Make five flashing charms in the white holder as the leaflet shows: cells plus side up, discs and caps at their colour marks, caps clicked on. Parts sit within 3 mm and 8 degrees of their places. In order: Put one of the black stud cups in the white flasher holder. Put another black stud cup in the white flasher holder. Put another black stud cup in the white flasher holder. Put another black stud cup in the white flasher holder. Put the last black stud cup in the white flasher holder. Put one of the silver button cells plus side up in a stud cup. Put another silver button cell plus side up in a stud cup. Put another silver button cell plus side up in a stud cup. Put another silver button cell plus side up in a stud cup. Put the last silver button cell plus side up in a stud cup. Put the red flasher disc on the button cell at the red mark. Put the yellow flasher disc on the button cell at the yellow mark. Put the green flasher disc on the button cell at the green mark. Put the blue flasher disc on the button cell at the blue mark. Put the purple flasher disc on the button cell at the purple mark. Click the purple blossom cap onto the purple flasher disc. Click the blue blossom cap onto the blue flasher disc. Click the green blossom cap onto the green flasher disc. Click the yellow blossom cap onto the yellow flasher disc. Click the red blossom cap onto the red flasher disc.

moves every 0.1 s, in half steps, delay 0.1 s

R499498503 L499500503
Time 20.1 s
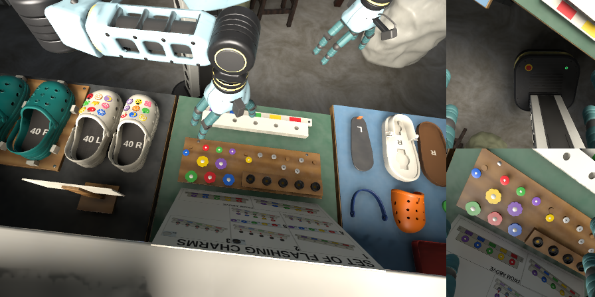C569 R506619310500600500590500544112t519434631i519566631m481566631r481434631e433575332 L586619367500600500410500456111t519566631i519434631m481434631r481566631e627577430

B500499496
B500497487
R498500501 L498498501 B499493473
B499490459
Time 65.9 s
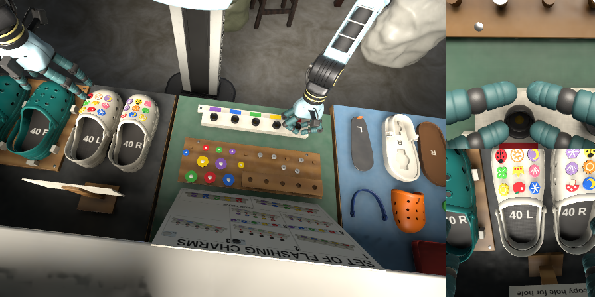C569 R410619329500600500599500484112t519434631i519566631m481566631r481434631e363575389 L570670326496594466401500511005t519512607i519490607m481483609r481515609e604588407

L501498502
L501496502t500503501i500497501m500502499r500499498
Lt500507501i500492502m500498500r500504499
Lt500510501i500488502m500494500r500507500
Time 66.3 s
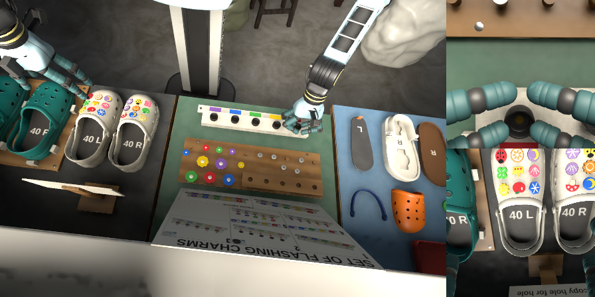C569 R410619329500600500599500484112t519434631i519566631m481566631r481434631e363575389 L570670326496594466401500511006t519512608i519489607m481483609r481515609e604588407

L499498503t500508501
Li500494501
hold
L499496503t500495500i500505500m500505500r500495500
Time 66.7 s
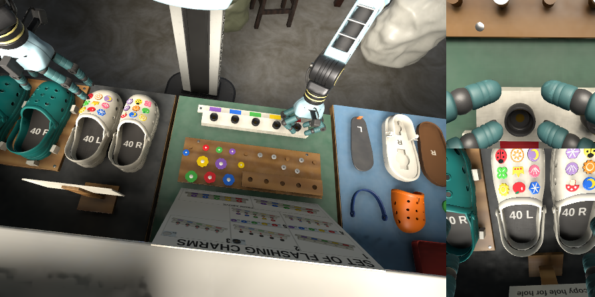C569 R410619329500600500599500484112t519434631i519566631m481566631r481434631e363575389 L570670326496594466401500511028t519522609i519478609m481478609r481522609e604588407

L498486501t500495500i500505500m500505500r500495500
L500474496t500495500
L501474467t500499499i500502499m500502499r500498499
L503482435t500497498i500504498m500504498r500496498
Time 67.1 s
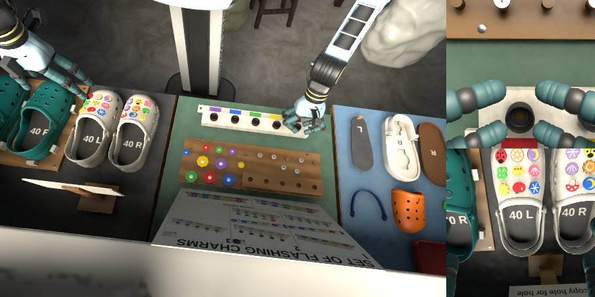C569 R410619329500600500599500484112t519434631i519566631m481566631r481434631e363575389 L570668326496594466401500511019t519517609i519482609m481482609r481518609e604587408

L504492409t500499500i500501500m500501500r500499500
L503496400t500500501i500500501m500500501r500500501
L503500400
L502506406
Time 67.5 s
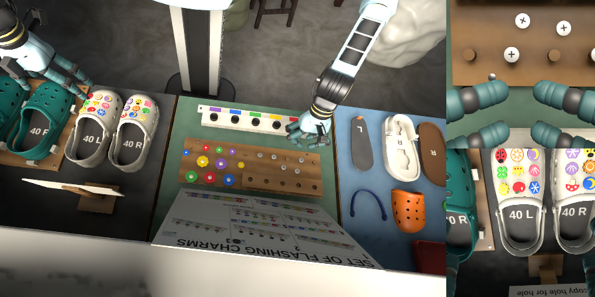C569 R410619329500600500599500484112t519434631i519566631m481566631r481434631e363575389 L571666313496594467401500511015t519516609i519484608m481484608r481516608e603589397

L502518426
L502528450e483506445
L502524476
hold
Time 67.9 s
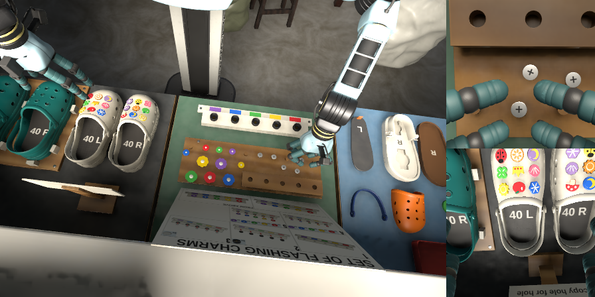C569 R410619329500600500599500484112t519434631i519566631m481566631r481434631e363575389 L571669299496594467401500511016t519516609i519484609m481483609r481516609e600592385

L500502500
hold
hold
L498506501
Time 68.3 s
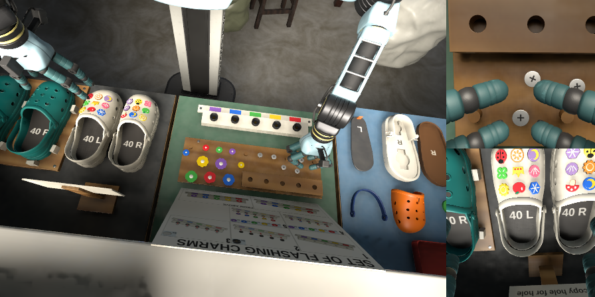C569 R410619329500600500599500484112t519434631i519566631m481566631r481434631e363575389 L571671298496594466401500511016t519516609i519484609m481483609r481516609e599591383

L497514499
L498520501
L500520500
hold
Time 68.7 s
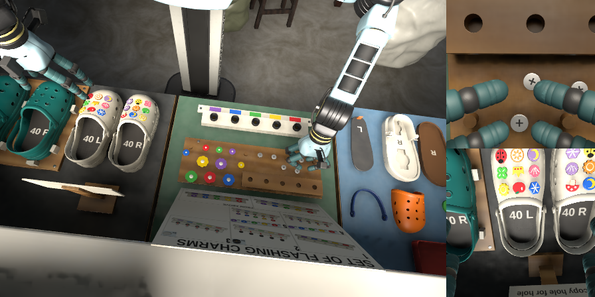C569 R410619329500600500599500484112t519434631i519566631m481566631r481434631e363575389 L571673297496594466401500511016t519516609i519484609m481483609r481516609e599592382

L499506503
hold
hold
hold
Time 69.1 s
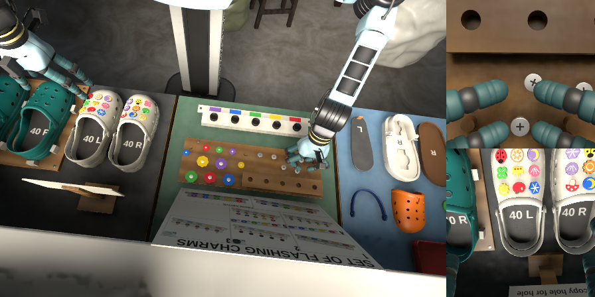C569 R410619329500600500599500484112t519434631i519566631m481566631r481434631e363575389 L571675298496594466401500511016t519516609i519484609m481483609r481516609e598592382

Lt500495500i500505500m500505500r500495500
L500500500
Lt500495500i500505500m500505500r500495500
Lt500495500i500505500m500505500r500495500
Lt500495500i500505500m500499500r500500499
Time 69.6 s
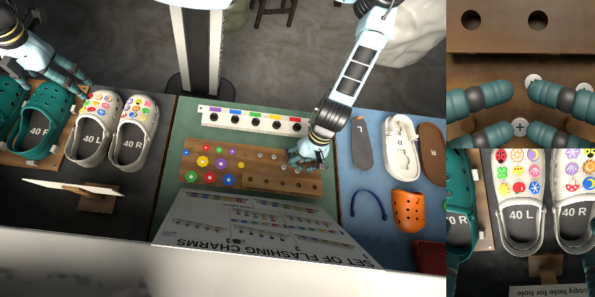C569 R410619329500600500599500484112t519434631i519566631m481566631r481434631e363575389 L571675297496594466401500511007t519512609i519488609m481488609r481512609e598592382

L499500503t500495500i500505500m500499500r500501500
Lt500496500i500505500r500501500
Lt500499499i500501499m500503499r500497499
Li500501498m500504499r500496499
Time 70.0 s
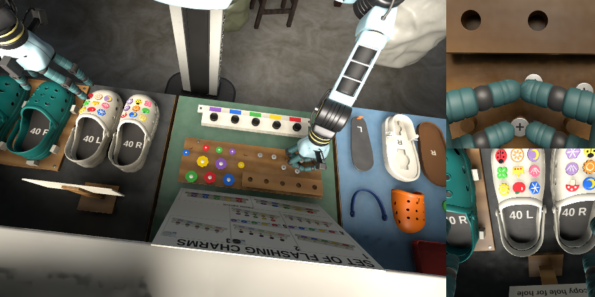C569 R410619329500600500599500484112t519434631i519566631m481566631r481434631e363575389 L571675297496594466401500511000t519506609i519493609m481488609r481512609e598592382

L499496503
L499482503t500499499i500502498
L499466505i500502499
L498458515
L499462529
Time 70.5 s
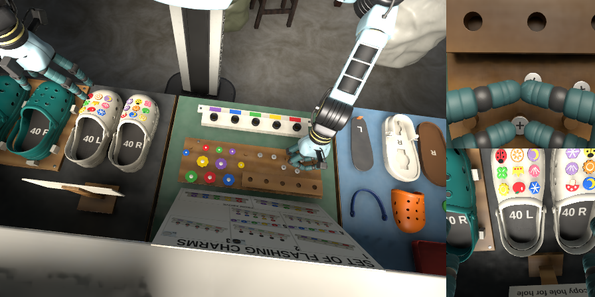C569 R410619329500600500599500484112t519434631i519566631m481566631r481434631e363575389 L571673298496594466401500511000t519506609i519493608m481489609r481511609e599592383

L496472540
L498482548
L498490550
L497494553
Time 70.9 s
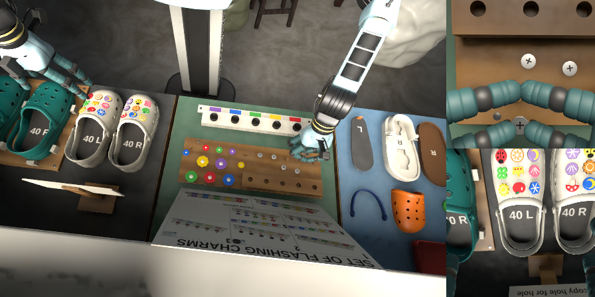C569 R410619329500600500599500484112t519434631i519566631m481566631r481434631e363575389 L571667303497594466401501511000t519506609i519493608m481489609r481511609e601590389

L497496553
L495498554
L495498554
L497500553
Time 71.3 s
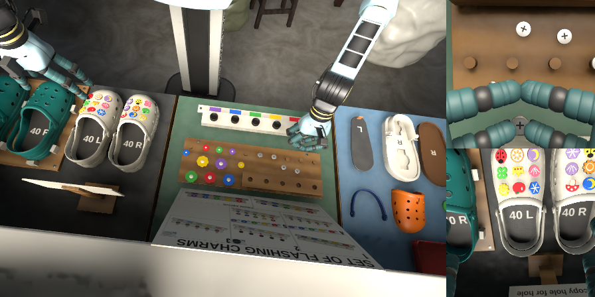C569 R410619329500600500599500484112t519434631i519566631m481566631r481434631e363575389 L571667312497594466401500511000t519506609i519493608m481489609r481511609e603589397

L497500553
L496502551
L497506546e501498532
L498510536e503502524
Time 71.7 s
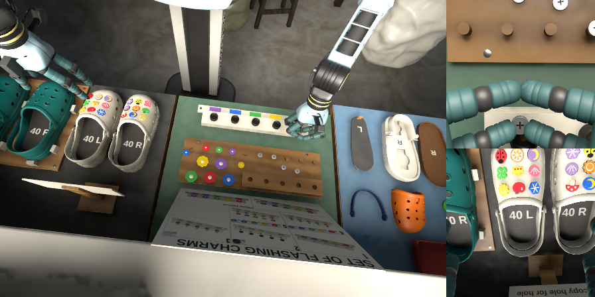C569 R410619329500600500599500484112t519434631i519566631m481566631r481434631e363575389 L570667320497594466401501511000t519506609i519493608m481489609r481511609e604588404

L500510523e503502512
Le502502503
hold
hold
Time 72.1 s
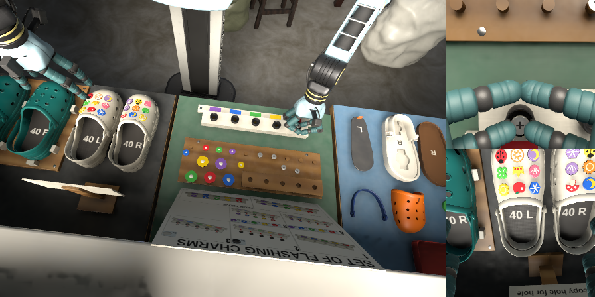C569 R410619329500600500599500484112t519434631i519566631m481566631r481434631e363575389 L570668326497594466401500511000t519506609i519493608m481489609r481511609e604588408

L498498501
hold
L499502503
L500506504
hold
L499504503
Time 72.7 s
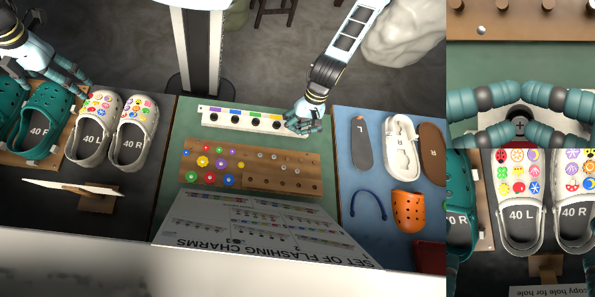C569 R410619329500600500599500484112t519434631i519566631m481566631r481434631e363575389 L570669326496594466401500511000t519506609i519493608m481489609r481511609e604588407

hold
hold
hold
L498496501
Lt500502500i500499500m500501499r500499499
